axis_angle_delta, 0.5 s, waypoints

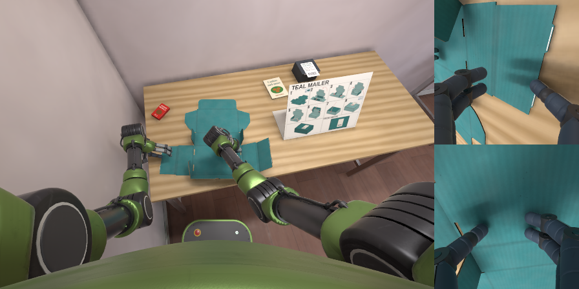R 511 -55 801, 17 2 -98, 5 100 3, 47, tips 0 -33 146, 12 31 146, -12 31 147. L 488 264 819, 1 -59 -81, 0 81 -59, 55, tips 0 39 145, 12 -33 146, -12 -33 147. Base. Head 0 64. Camera 88 5 1747, 44 0 -90, 0 -100 0

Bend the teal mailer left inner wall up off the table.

right position: -0.2 -0.4 -1.7; rotation: 0.94 0.26 0.23 1.4; gripper: 6.2; thumb: 0.0 -1.1 0.2; index: 0.0 0.8 0.2; middle: 0.0 0.0 0.0
left position: 0.0 -2.7 4.1; rotation: -0.94 0.35 -0.03 1.0; gripper: 4.6; thumb: 0.0 -1.1 0.0; index: 0.0 0.0 0.0; middle: 0.0 0.0 0.0
base: 0.0 0.0 0.0
